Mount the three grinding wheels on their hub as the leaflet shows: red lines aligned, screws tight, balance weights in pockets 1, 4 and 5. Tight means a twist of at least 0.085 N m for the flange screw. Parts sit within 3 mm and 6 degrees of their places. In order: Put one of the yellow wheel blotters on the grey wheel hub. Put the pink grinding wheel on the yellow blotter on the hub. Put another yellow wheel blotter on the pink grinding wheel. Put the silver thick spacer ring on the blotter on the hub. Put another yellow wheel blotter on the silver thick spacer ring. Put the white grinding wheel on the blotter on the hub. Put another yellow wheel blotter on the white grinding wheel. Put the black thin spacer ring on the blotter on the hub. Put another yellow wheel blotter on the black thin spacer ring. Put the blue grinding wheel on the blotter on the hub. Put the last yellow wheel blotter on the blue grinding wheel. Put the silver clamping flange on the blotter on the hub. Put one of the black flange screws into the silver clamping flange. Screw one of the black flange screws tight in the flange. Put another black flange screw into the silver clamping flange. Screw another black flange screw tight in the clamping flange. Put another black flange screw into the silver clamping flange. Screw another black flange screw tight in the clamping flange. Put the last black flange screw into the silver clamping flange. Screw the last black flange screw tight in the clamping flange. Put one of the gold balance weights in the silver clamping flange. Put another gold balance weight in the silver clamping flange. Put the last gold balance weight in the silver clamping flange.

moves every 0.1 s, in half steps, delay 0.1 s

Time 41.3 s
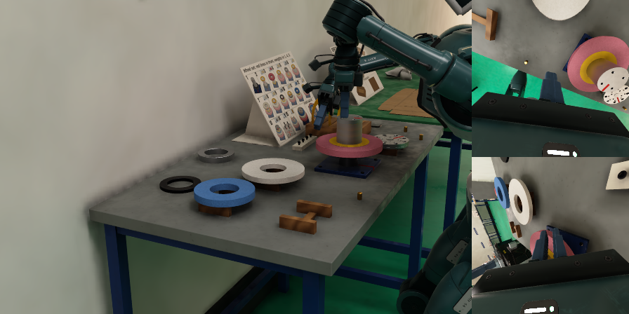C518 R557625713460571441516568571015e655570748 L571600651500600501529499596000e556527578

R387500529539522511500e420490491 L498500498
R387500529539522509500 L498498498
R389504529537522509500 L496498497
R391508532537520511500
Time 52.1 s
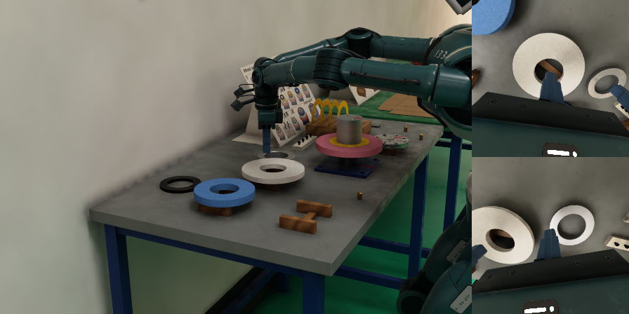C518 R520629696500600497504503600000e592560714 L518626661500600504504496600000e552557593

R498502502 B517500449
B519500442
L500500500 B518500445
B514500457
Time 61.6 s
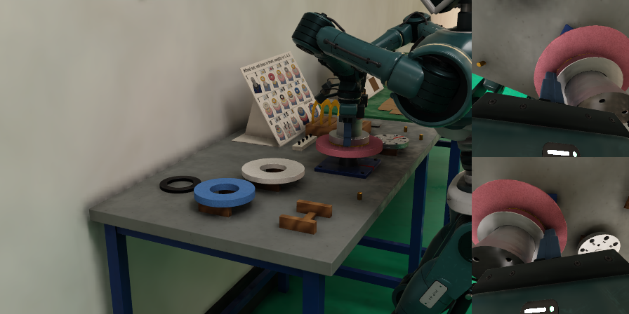C518 R587629705500600500525500597000e646552748 L578628674499600499524502597000e544539616

hold
hold
R494500481 L509498519
R496500487 L508496515
R499496496 L505494505
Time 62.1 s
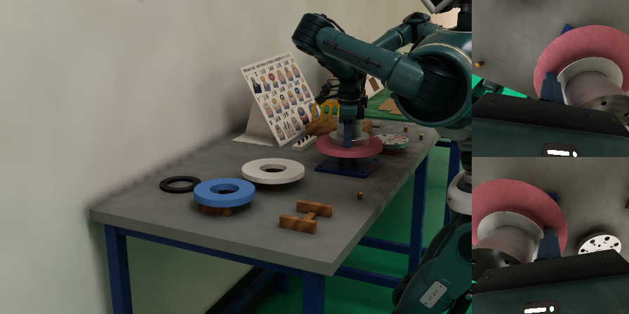C518 R587630705500600500525500597000e645553748 L578629674499600499524501597000e544540616

R501490508 L501488496
R503470521493494505500 L498472488e493476477
R507454535495488505500 L492454483504504499500e494466469
R509452552497478508500 L490452483502506498500e492470467
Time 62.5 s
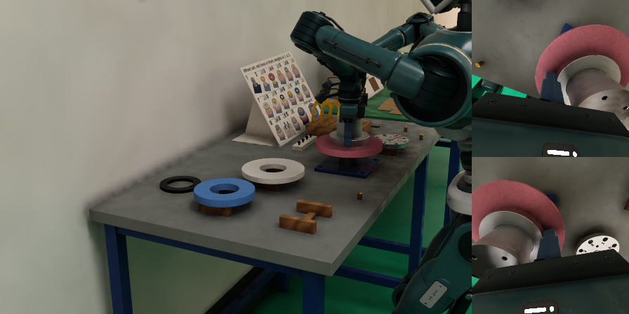C518 R587627707498600497523504597000e650553748 L578626673500600502525498597000e543537614

R507458568496470512500 L486458482500506500500e490478466
R509466582496462514500 L483466479498508500500
R510474588496456514520 L481470479498510500500
R510480590496452516500 L481474479498510500500
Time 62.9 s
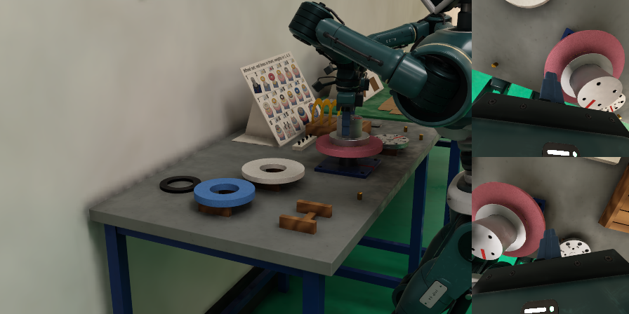C518 R589618721492599493502507600000e664554749 L575617669500600503529497596000e541532607

R510486592496452516500 L479474479498510500500
R512490592496454516500 L481474479498510500500
R512492592496454516500 L481474479498510500500
R512494592496452516500 L481474479498510502500
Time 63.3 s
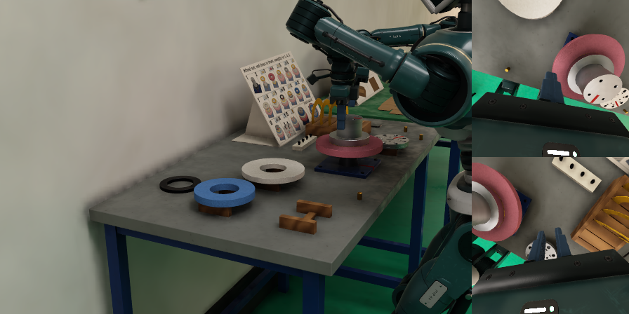C518 R591615740484598485468510594020e675558748 L571611664501600502536498593000e539530600

R512498594496452516500 L478474481498510502500
R514500595496452516500 L480474481498510500500
R514498593498452518500e475492505 L481474479500508500500
R512498590498454516500e465492505 L481474479500508500500
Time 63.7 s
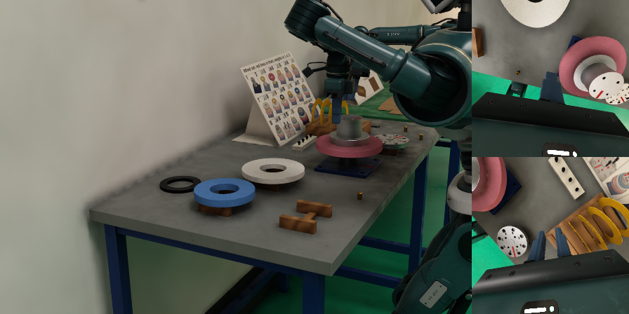C518 R593614760480595474438508578020e675559748 L567606660500600501543499590000e537528594

R512500588498456516500 L481476479498510500500
R510514572498464512500 L484482486498508500500
R507522553499472510500 L491488491
R504522529499484506500 L497492496500502500500
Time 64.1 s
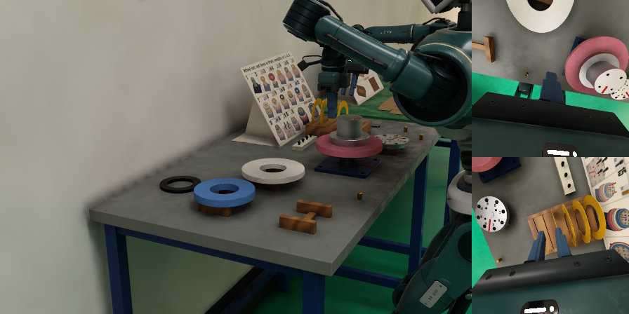C518 R595614777479591465417502555020e666559749 L563601656500600501549499587000e536527588

R502520512
L500500500
R500504502
hold
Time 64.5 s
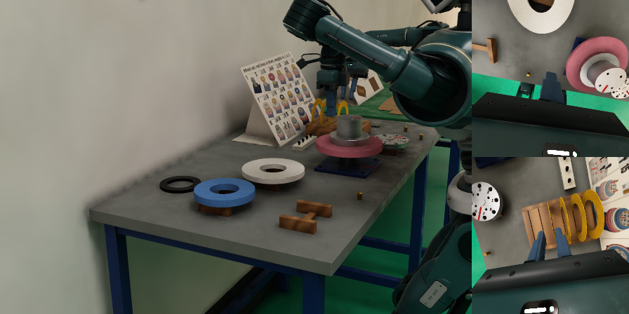C518 R596618781479590463413500549020e662560750 L562600655500600501550499587000e536527587

hold
R498504500
R498510500
R498518500
R498524502
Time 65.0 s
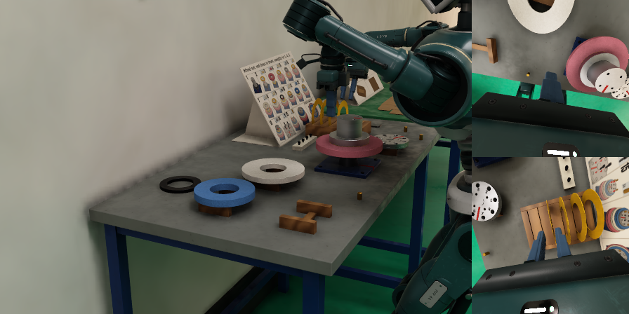C518 R596619781479591463413500549020e661561750 L562600655500600501549499587000e536527587

R496522501
R496514501
hold
R500502500
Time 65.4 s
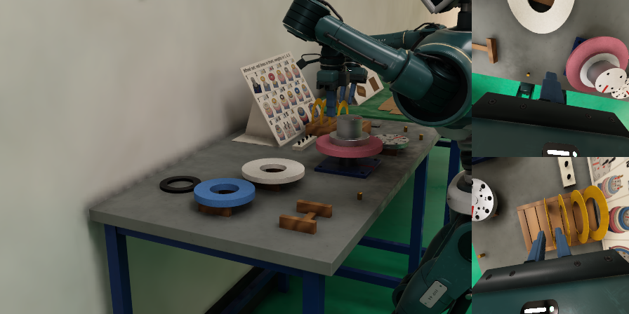C518 R595623781479591463413500549020e660562750 L562600655500600500549499587000e536527587

R500500500500498500480
hold
R500500500500500500500
hold
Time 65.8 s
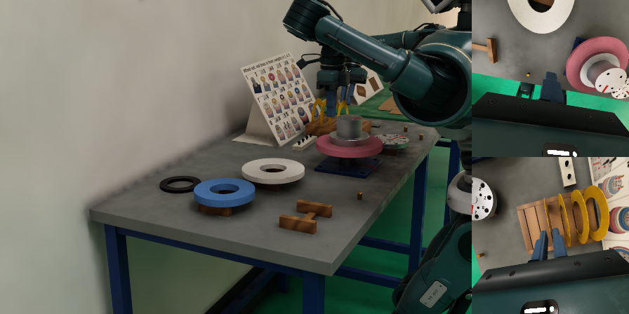C518 R595624781479591463413500549007e660562750 L562600655500600500549499587000e536527587

hold
hold
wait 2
R500490500
R500476500
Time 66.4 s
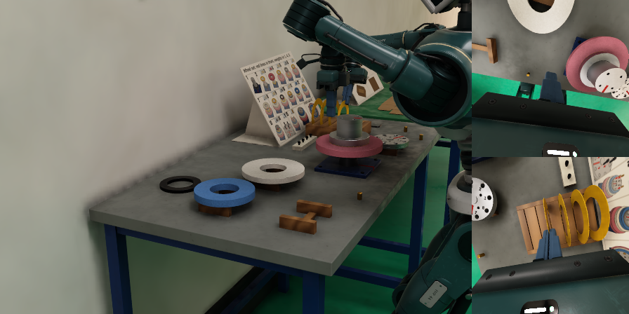C518 R595624781479591463413500549000e660562750 L562600655500600501549499587000e536527587

R500458500
R500444498
R500434488494504497500
R500432472487510494500
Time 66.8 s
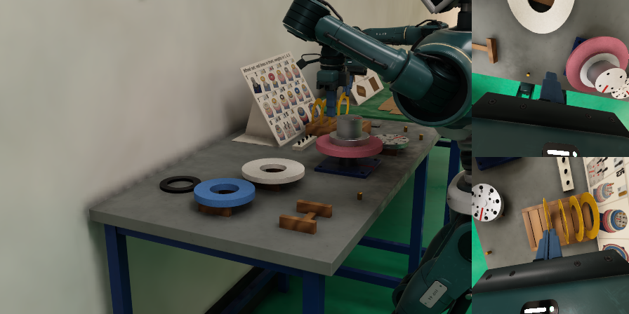C518 R595614781479591463413500549000e661560750 L562600655500600500549499587000e536527587

R498440443473520490500
R497450419461530487500e525488497
R497458401452536481500
R496464393448538481500
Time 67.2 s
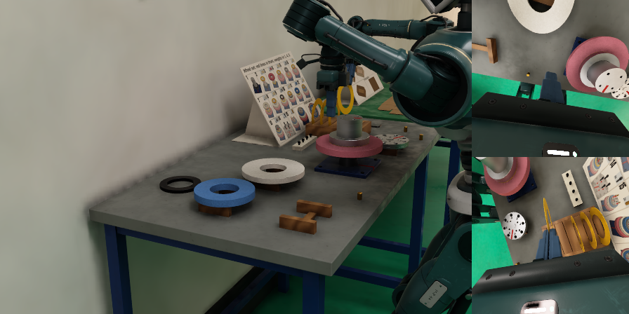C518 R595602768479583449423518561000e664557749 L562600655500600500549499587000e536527587

R495470388446540481500
R493476388446540481500
R493480388446540481500
R491484388444542480500
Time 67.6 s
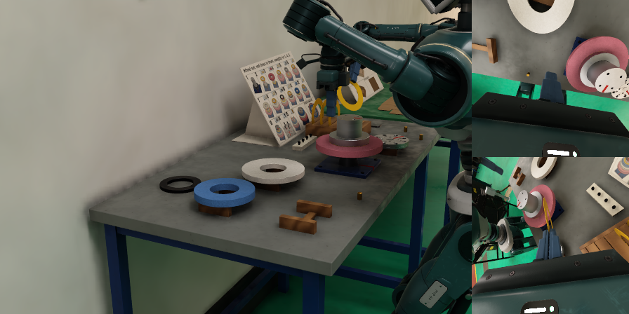C518 R594596745472563428447552567000e674559748 L562600655500600500549499587000e536527587

R491488390444542478500
R490494392444542478500
R492502396446540481500
R491512402446542481500
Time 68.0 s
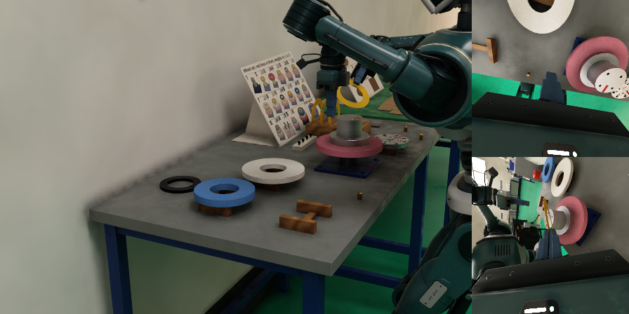C518 R592594722457539419476582552000e686563745 L562600655501600500549499587000e536527587

R490524408446542481500
R489536416448540481500
R491548432456536484500
R493552449465528487500
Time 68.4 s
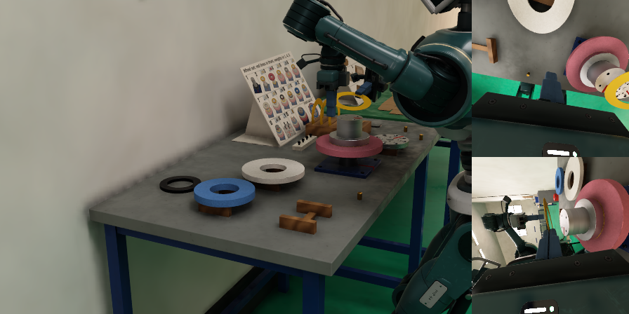C518 R590599703438517423500598522000e695566741 L562600655500600500549499587000e536527587

R498544469479518491500
R500530486491508495500
R501516496
hold
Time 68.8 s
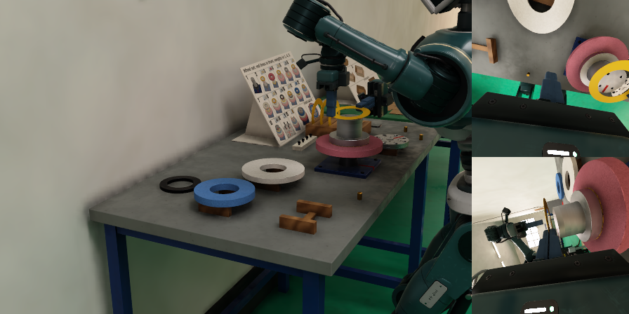C518 R590607698431511429507599508000e695567741 L562600655500600501549499587000e536527587

hold
hold
R498502500
R498506498498500500500
R498510498
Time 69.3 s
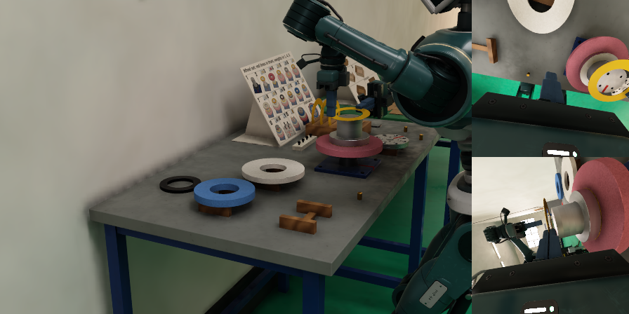C518 R590607697431511429507599508000e695567741 L562600655500600501549499587000e536527587

R500510498
R500508500
R502506500
R502504500
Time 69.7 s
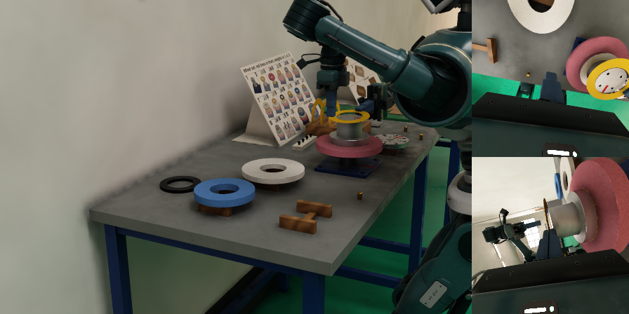C518 R590609697431510429507599507000e694567741 L562600655500600501549499587000e536527587

R502504502500500502500
R502506502497500504500
R500508500493500505500
R500510500493500507500
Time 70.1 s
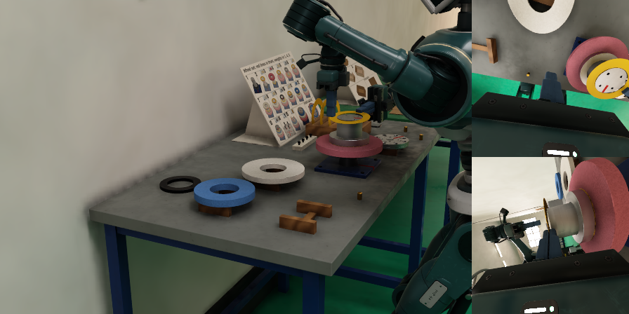C518 R590610697430508429505600506000e693567742 L562600655500600501549499587000e536527587

R500512500493500507500
R500510500495500505500
R500508500496500503500
R500504500497500504500
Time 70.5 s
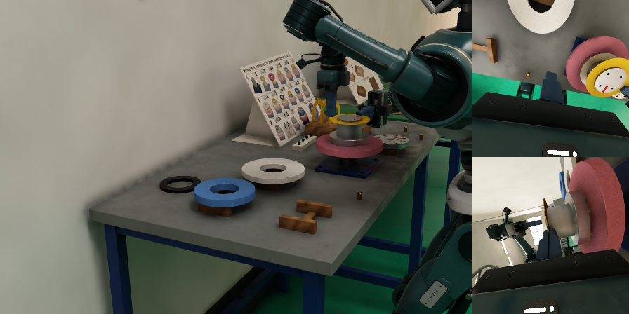C518 R590612697430502428501600501000e690568743 L562600655500600501549499587000e536527587

hold
hold
R500506500
R500512500
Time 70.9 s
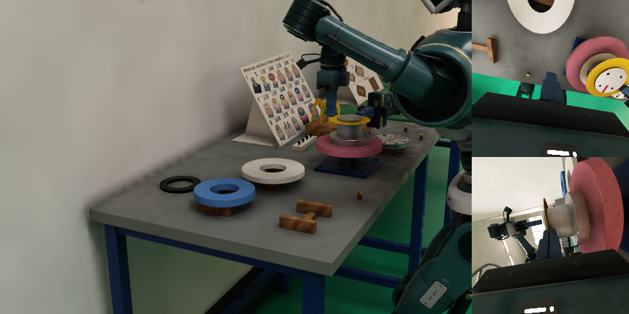C518 R590613697430500428500600500000e689568744 L562600655500600501549499587000e536527587

R500520500
R500526500
R500524500
R500516500
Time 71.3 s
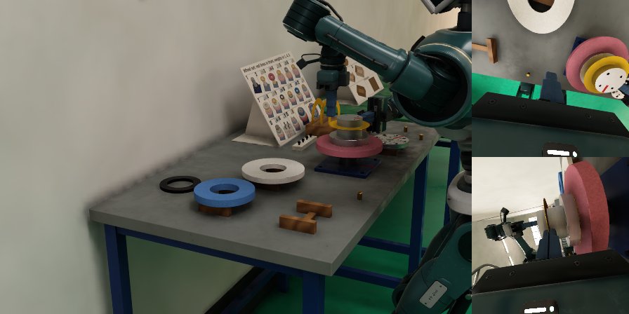C518 R590617697430500428500600500000e687569744 L562600655500600501549499587000e536527587

R500508500
hold
hold
hold
R500500500503500496510 L496502497
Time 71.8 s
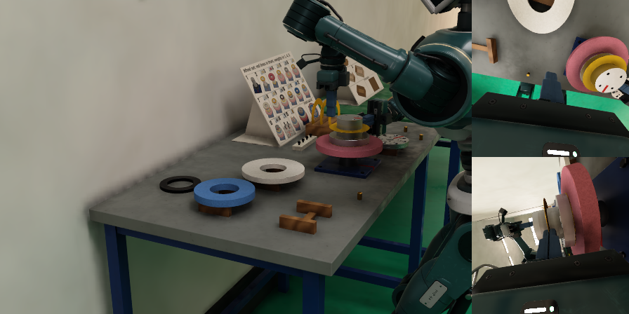C518 R590619697430500428500600500000e685570745 L562600655500600501549499587000e536527587

R498500500505500495508 L492504497
R498500498512500489500 L485510494
R500504498517500482500 L477514493
R500506500523500477500 L469518490
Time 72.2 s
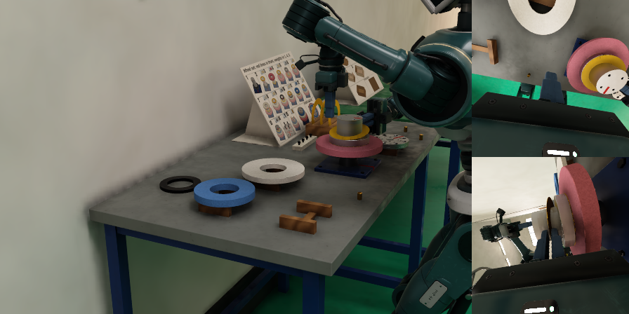C518 R590619697430506428504600505007e687569744 L561601655501600500550499587000e536528586

R500508500526500473500 L463520487
R500508500528500473500 L460522484
R502508502526502473500 L456524484
R509504511521502477500 L455524486
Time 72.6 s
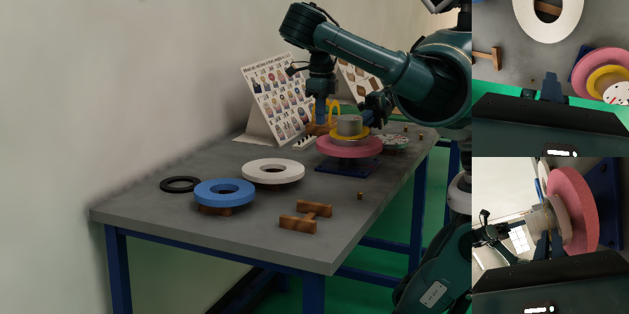C518 R590620697434531432521595522007e692567742 L554605652501600501549499587000e533531582

R517498521519500482500 L457524486502500500500
R521478521516498484500 L457524486
R518456517516496484500 L456524484
R503438508521496483500 L456526484
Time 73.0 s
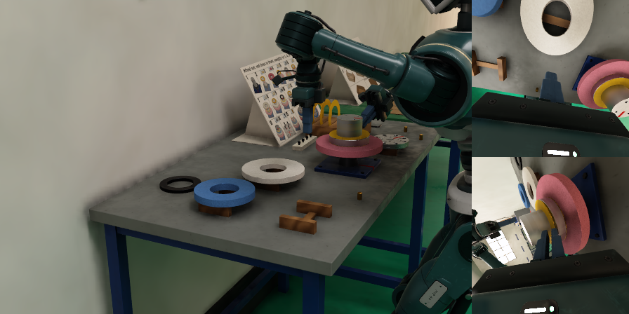C518 R593619700439549438534587536007e697566740 L544610649501600501549498587000e531535577

R488428498523494481500 L456526484500500498500
R469434490525494481500 L455524486
R454448484525494481493e414474541 L455524486e495514489
R434466477523492481500 L455524486
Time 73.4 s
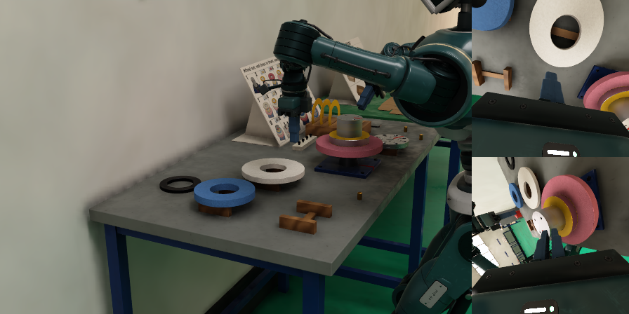C518 R591605701449566445543575551007e693565742 L535616646502600502549498587000e529540573

R421480475523492481500 L457526486
R410494468523494481500 L456526484502500500500
R404502467525494481500 L456524484
R404510467525494481500 L456524484
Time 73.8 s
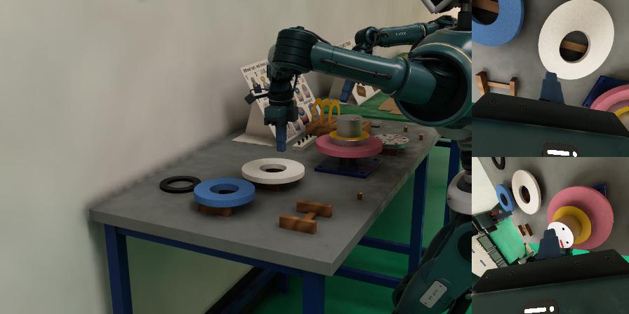C518 R575601695462581456549558565000e666555749 L526621643502600502549498587000e528543570

R408518467524492483500e351456470 L457524486
R413532470524492483500e362464457 L459524486
R421546475525494481500 L461524487502498500500
R428562478525494481500 L465524489
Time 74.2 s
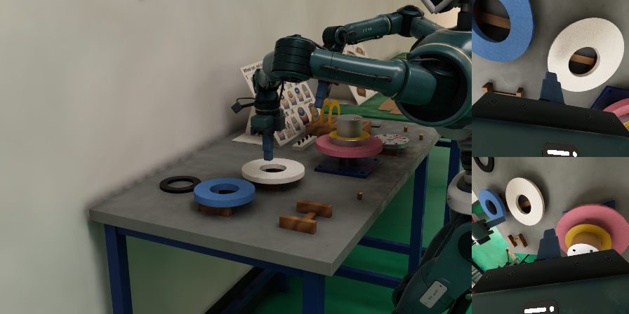C518 R556605689476592470551538577000e634546743 L517626640502600502550497587000e527547568

R434574481524494483500 L473526490
R442586484524492483500 L481524493
R447590487522492483500 L484522496
R459586488518494486500 L490520499
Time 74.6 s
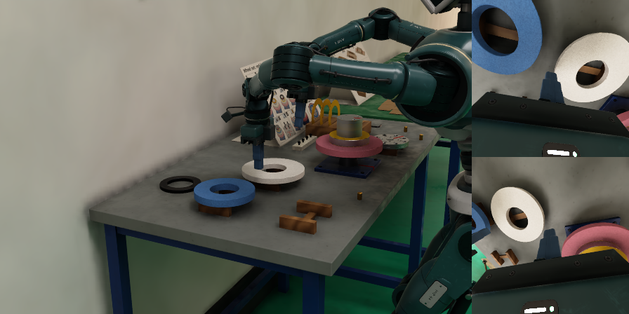C518 R542619684490599486551517584000e610548730 L511631638502600503549496587000e527551567

R471576492515496490500 L496516499
R484554498509498495500 L500510500
R494534499 L500504500
R498514502500500500500 L500502500
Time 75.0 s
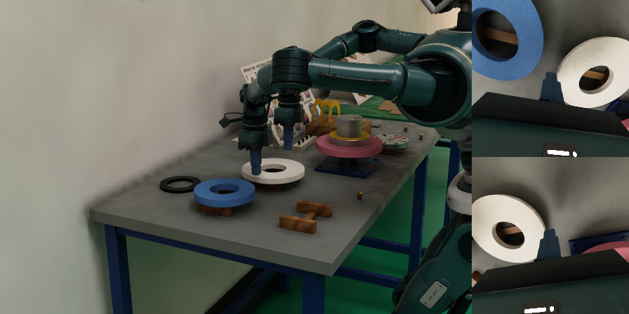C518 R535634682498600497549503587000e598555720 L509635637502600503549496587000e526552567

R500506500
hold
hold
hold
R502502500 L500502500
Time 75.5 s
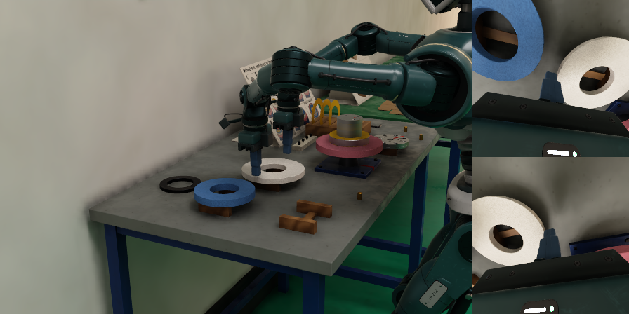C518 R535636682499600497549503587000e598557719 L509635637501600503549496587000e526553568

R502504498 L500504502
R503508496 L500508502
R503510496 L500510502
R504512497 L500512502
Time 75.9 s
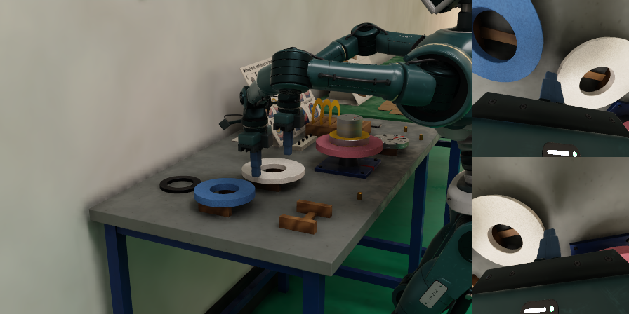C518 R535637682498600497549503587000e598557719 L509636638501600503549496587000e526553568

R503512496 L500512502
R500512498 L502512502
R500512498 L502510502
R500512498 L502510502
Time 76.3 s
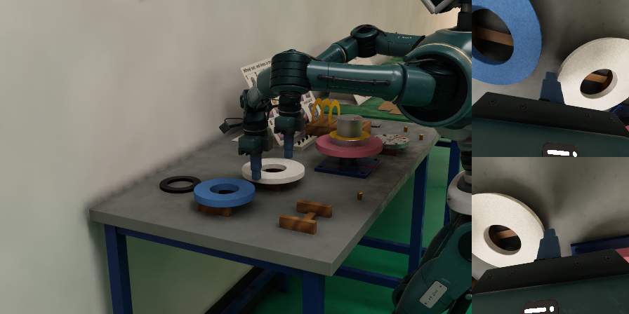C518 R536640681499600497549503587000e597558719 L510638638502600503549496587000e526554569

R498512498 L500510502
R498512498 L500512502
R500510498 L502510500
R500506500 L502506500
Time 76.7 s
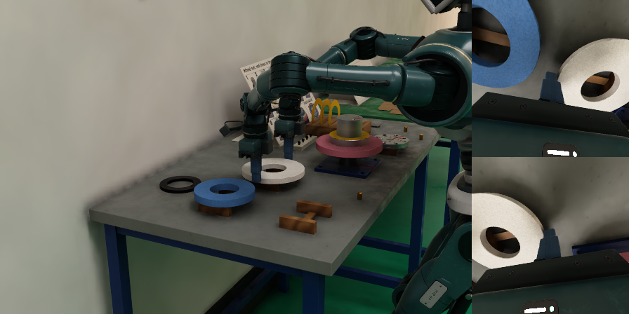C518 R536642681499600497549503587000e597560718 L509641639502600503549496587000e526555570

R498504500
L500502500
R500500500
hold
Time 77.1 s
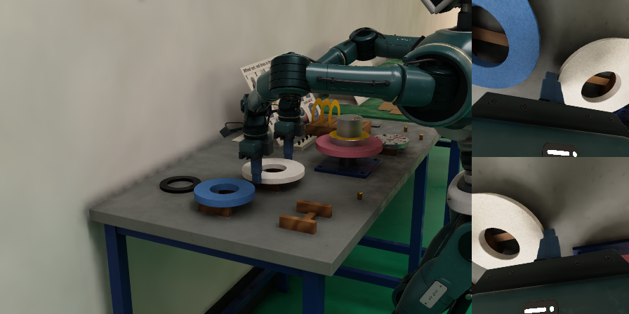C518 R535643680498600497549503587000e597560718 L510641639501600503549496587000e526556570

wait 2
R497500494 L503500506
R494500487 L506500513
R490500483 L510500517
R489498478 L511498520
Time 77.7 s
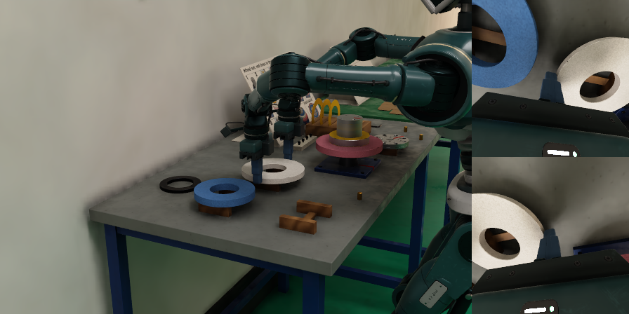C518 R535643680499600498549503587000e596560717 L510641639501600503548497587000e526556571

R489490478 L511490520502502498500
R492478481 L513478520e501486504
R502454484 L523454525e504472503
R516432488 L534432531e506462501
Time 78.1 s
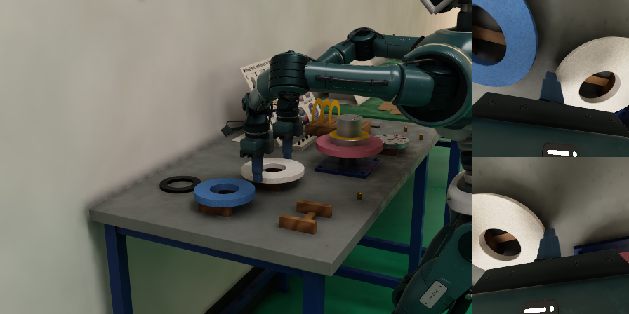C518 R535642680501600500550500587000e595560716 L510640640501600500548500588000e526555572

R527420494 L549420539
R536414499e540442534 L559414542
R542410500 L563412545
R544410500 L565410545
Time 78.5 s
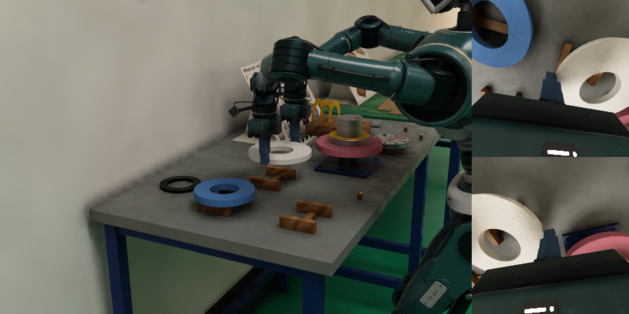C518 R541628684500600500550500587000e602550723 L517626643500600500548500588000e527547572

R546418504 L568416548
R548426506 L572426548
R554438507 L578438551
R559450510 L584450554
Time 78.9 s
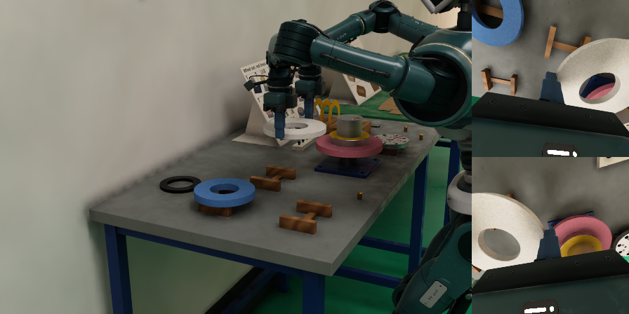C518 R553613689500600501550499587000e614540730 L528611648500600499548500588000e530538575

R567464515 L591464559
R572476518 L597476561e518474549
R578486521 L601484562e521476557
R578492523 L605490563
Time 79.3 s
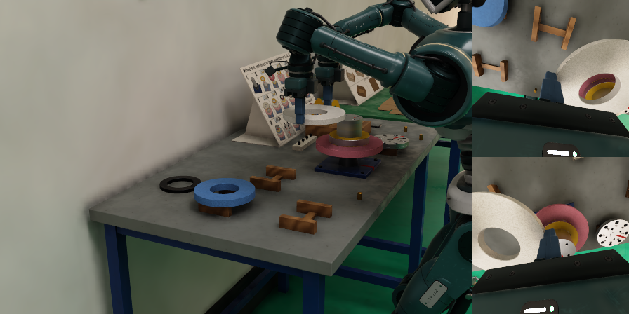C518 R568606696500600501550499587000e629538739 L543604656500600499548501587000e533533583

R578494523 L604492564
R576496522 L603494562
R565500515e583516515 L589498556
R547506508 L574504548
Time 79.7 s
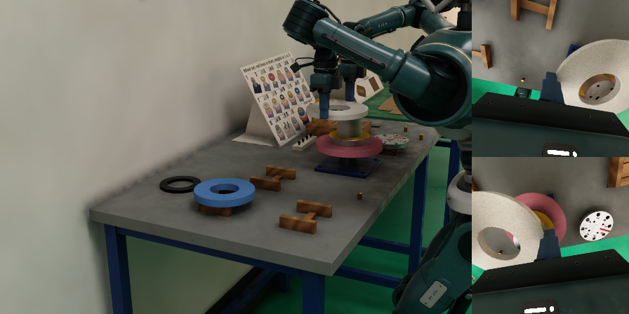C518 R586605705500600500550499587000e649541746 L561604664500600498549502587000e537530596

R523508497 L549506539
R506508489 L530506530
R494504483
hold
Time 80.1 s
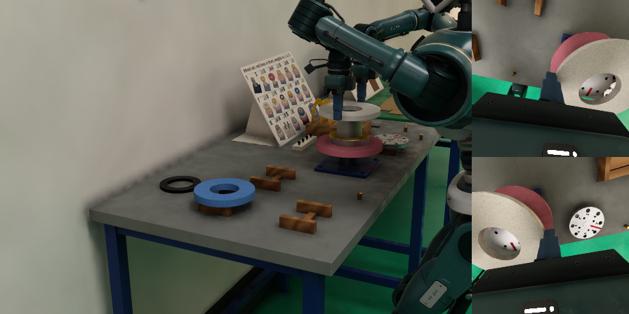C518 R595608709501600501550499587000e659544747 L569606668500600498549502587000e540530603

hold
hold
R491498481 L515496522
R490500483 L517498524
R492504483 L517500524
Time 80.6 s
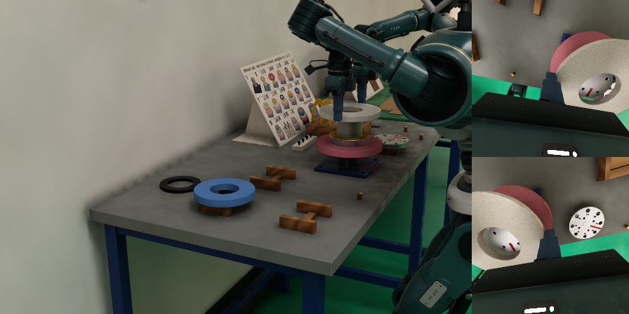C518 R595608709501600501550499587000e659544747 L570607669500600498549502587000e540530603

R492506485 L517502524
R492508483 L517504524
R490506483 L515502522
R489504480 L513500522
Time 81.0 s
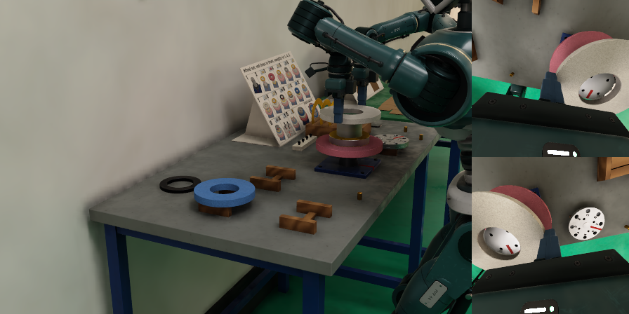C518 R595610710501600500550499587000e659545747 L570609669500600498549501587000e540531604

R489502480 L515500522
L515498522
hold
hold
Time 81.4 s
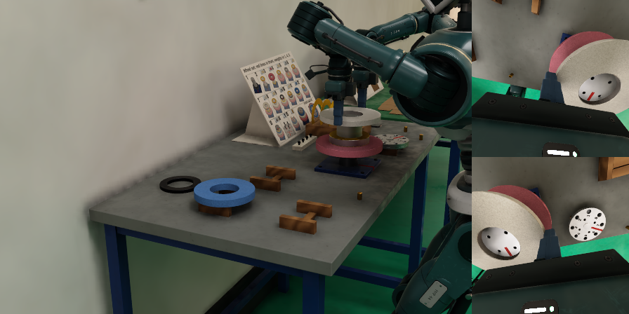C518 R595612710501600500550499587000e659546748 L570610669500600498549502587000e540532605

R489502480 L515498520
R489508480 L515506522
R491520481 L515516522
R491528481 L515524522
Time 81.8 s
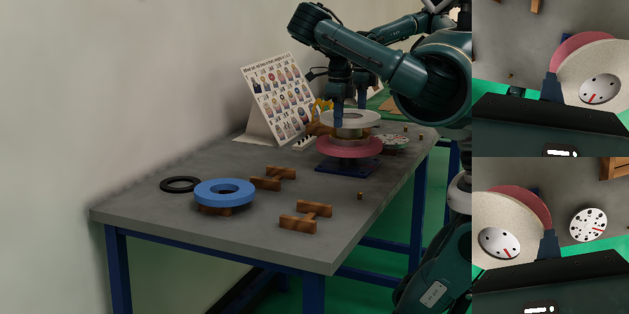C518 R595614710501600500550499587000e659546748 L570612669500600498549501587000e540532605

R490534483 L515532520
R488534482 L515532520
R488528482 L515526520
R489520480 L515516520
